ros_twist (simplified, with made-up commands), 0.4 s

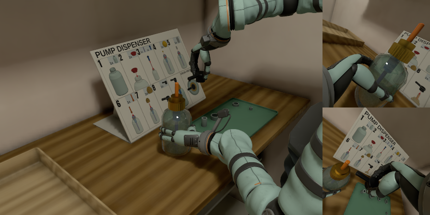R 459 -32 232, -1 0 -100, 94 -35 -1, 26, tips 13 17 105, 21 56 105, 5 56 106. L 479 59 79, 79 -56 -24, -58 -81 0, 81, tips 13 13 102, 18 -82 106, 4 -82 106. Base. Camera 44 629 513, 58 -68 -45, -76 -64 -2

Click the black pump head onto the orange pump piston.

right_twist: {linear: {x: 0.065, y: 0.171, z: 0.065}, angular: {x: -0.01, y: 0.00, z: 0.32}}
right_gripper: {position: 0.012}
right_thumb: {thumb_x: 0.000, thumb_y: 0.000, thumb_z: 0.000}
right_index: {index_x: 0.000, index_y: 0.000, index_z: 0.000}
right_middle: {middle_x: 0.000, middle_y: 0.000, middle_z: 0.000}
left_twist: {linear: {x: 0.000, y: 0.002, z: 0.000}, angular: {x: 0.00, y: 0.00, z: 0.00}}
left_gripper: {position: 0.068}
left_thumb: {thumb_x: 0.000, thumb_y: 0.000, thumb_z: 0.000}
left_index: {index_x: 0.000, index_y: 0.000, index_z: 0.000}
left_middle: {middle_x: 0.000, middle_y: 0.000, middle_z: 0.000}
cmd_vel: {linear: {x: 0.000, y: 0.000}, angular: {z: 0.000}}
